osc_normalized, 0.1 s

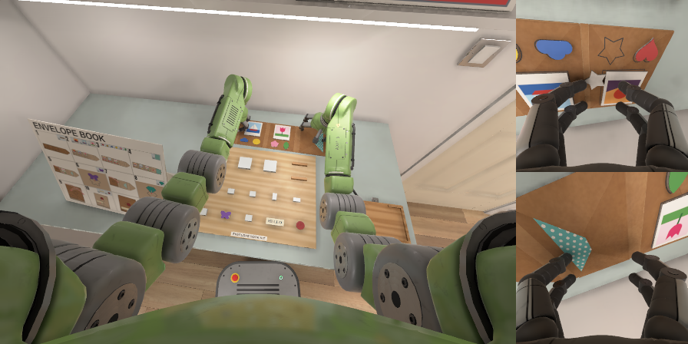R 678 -244 34, 45 2 -89, 40 89 22, 86, tips 19 -51 147, 18 51 146, -18 51 146, -18 -51 147. L 722 101 28, 30 15 -94, 12 97 19, 45, tips 18 31 147, 18 -30 147, -18 -31 147, -18 30 147. Base. Head 0 60. Camera 100 0 691, 50 0 -87, 0 -100 0

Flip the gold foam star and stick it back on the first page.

[0.000, 0.000, 0.000, 0.000, 0.000, 0.000, -0.39, 0.000, 0.000, 0.000, 0.000, 0.000, 0.000, 0.000, 0.000, 0.000, 0.000, 0.000, 0.000, 0.000, 0.006, 0.012, 0.000, 0.000, 0.000, 0.29, 0.000, 0.000, 0.000, 0.000, 0.000, 0.000, 0.000, 0.000, 0.000, 0.000, 0.000, 0.000, 0.000, 0.000, 0.000, 0.000, 0.000]
